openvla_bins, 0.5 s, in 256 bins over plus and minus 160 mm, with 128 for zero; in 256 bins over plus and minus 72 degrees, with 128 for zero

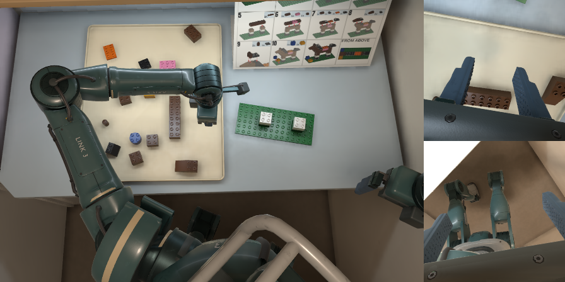R 319 110 646, 0 27 96, 89 43 -12, 110. L -7 -76 994, 2 26 97, -5 97 -26, 48. Base. Camera 1028, 0 -27 -96

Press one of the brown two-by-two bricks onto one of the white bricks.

128 128 128 128 128 128 255 26 159 126 128 125 119 110 128 128 128
